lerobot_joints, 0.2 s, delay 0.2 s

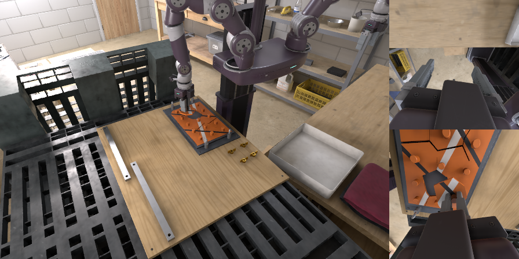R joints 116 35 27 127 -7 -10 -135, -37 -416 992, 1 -1 -100, 42 -91 2, 15. L joints 65 28 -12 121 0 43 -66, 219 508 1207, 0 0 -100, 0 -100 0, 94. Torso joints 894. Base. Camera 822 -843 1672, -66 37 -65, 50 87 -1
{"right_j1.pos": 116.2, "right_j2.pos": 35.5, "right_j3.pos": 26.9, "right_j4.pos": 126.6, "right_j5.pos": -6.8, "right_j6.pos": -9.7, "right_j7.pos": -134.5, "right_grip.pos": 16, "left_j1.pos": 65.3, "left_j2.pos": 27.8, "left_j3.pos": -12.2, "left_j4.pos": 121.5, "left_j5.pos": 0.4, "left_j6.pos": 43.0, "left_j7.pos": -65.6, "left_grip.pos": 100, "t1.pos": 894.4, "forward.pos": 0.0, "left.pos": 0.0, "turn_left.pos": 0.0}

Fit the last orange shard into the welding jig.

{"right_j1.pos": 121.9, "right_j2.pos": 40.9, "right_j3.pos": 33.7, "right_j4.pos": 125.5, "right_j5.pos": -1.5, "right_j6.pos": -20.6, "right_j7.pos": -143.6, "right_grip.pos": 1, "left_j1.pos": 65.2, "left_j2.pos": 27.9, "left_j3.pos": -12.2, "left_j4.pos": 121.3, "left_j5.pos": 0.4, "left_j6.pos": 43.1, "left_j7.pos": -65.5, "left_grip.pos": 100, "t1.pos": 894.6, "forward.pos": -0.1, "left.pos": 0.0, "turn_left.pos": 0.0}
